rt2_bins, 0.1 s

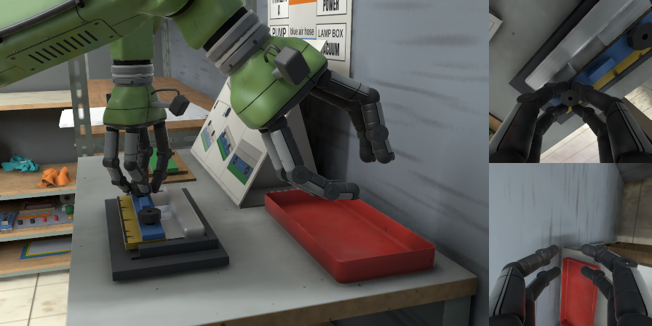R 593 -391 1022, 64 -24 -73, -76 -4 -65, 30, tips 18 -23 147, 18 23 147, -18 23 147, -18 -23 147. L 430 -48 931, 0 0 -100, -74 -67 0, 2, tips 19 8 147, 18 -10 147, -18 -10 148, -18 10 147. Base. Camera 330 -816 1155, 32 91 -25, 94 -33 -2

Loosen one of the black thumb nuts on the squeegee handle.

0 128 128 128 128 128 128 193 128 128 128 128 128 128 128 128 128 128 128 128 128 128 128 128 128 135 255 128 127 127 128 130 126 128 131 126 128 126 126 128 128 128
